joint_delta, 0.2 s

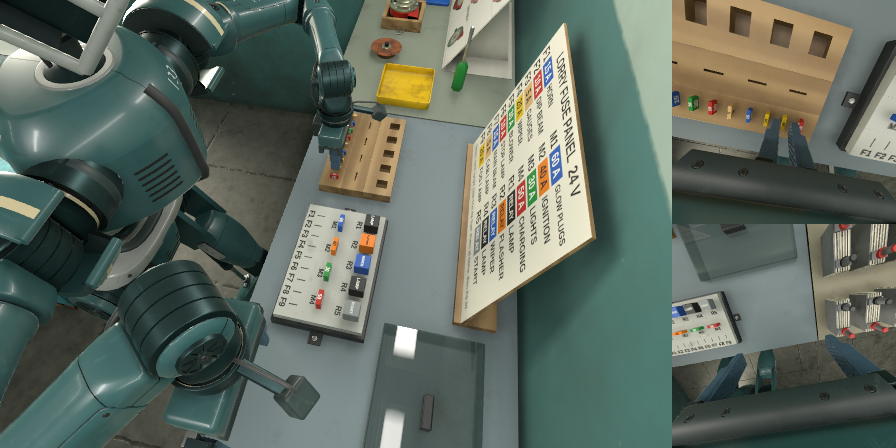R joints 107 73 -77 119 -70 112 -129, 342 -318 251, 0 0 -100, 0 -100 0, 110. L joints 71 62 -78 132 -100 92 -112, 332 219 54, 0 0 -100, -2 -100 0, 14. Torso joints 367. Base. Camera 473 -401 726, -13 55 -82, 98 21 -2

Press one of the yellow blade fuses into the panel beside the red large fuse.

R498502499502498497499500 L501500483498489487500500 T502 B500500500
